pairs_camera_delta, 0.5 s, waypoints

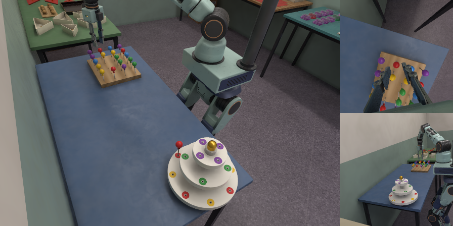R -407 -409 1178, -7 71 70, 46 -60 65, 40. Base. Camera 701, 7 -71 -70

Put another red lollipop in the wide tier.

position x=-3 y=+32 z=+30 rotation rx=+0.1 ry=+0.0 rz=+0.1 | base forward=+0 left=+0 turn_left=+0.0
